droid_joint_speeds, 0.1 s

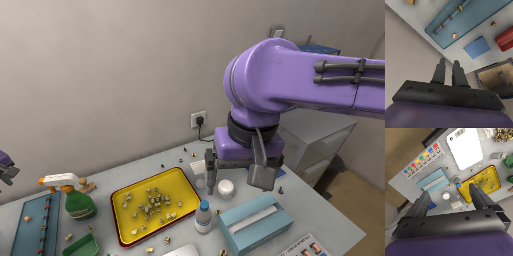R joints 153 39 67 116 -5 -109 102, 342 -105 375, 0 0 -100, 0 100 0, 94. L joints 157 50 -1 90 -48 -70 89, 511 551 198, 13 27 -95, -89 46 1, 20. Torso joints 689. Base. Camera 137 -6 669, 80 -6 -60, -7 -100 0

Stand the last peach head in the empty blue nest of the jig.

[-0.01, -0.02, 0.00, -0.01, 0.00, 0.00, 0.00, 0.00, -0.27, 0.13, -0.04, -0.11, -0.20, 0.30, -0.10, 0.78, 0.000, 0.000, 0.000, 0.00]
